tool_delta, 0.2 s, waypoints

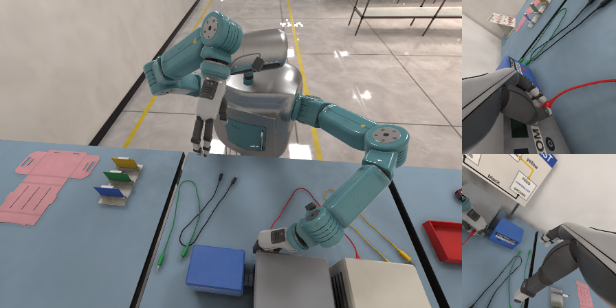R -54 367 370, 0 100 0, -41 0 -91, 96, tips 15 -12 123, 21 106 124, 4 106 125. L 89 676 177, -1 99 -12, 100 0 -9, 11, tips 18 -33 125, 21 -59 126, 4 -59 125. Base. Camera 1556, -3 77 64, 100 4 0

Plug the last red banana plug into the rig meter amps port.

R501501500500500500500 L500500500500500500502t499501500i499498500m500498500 B500500500
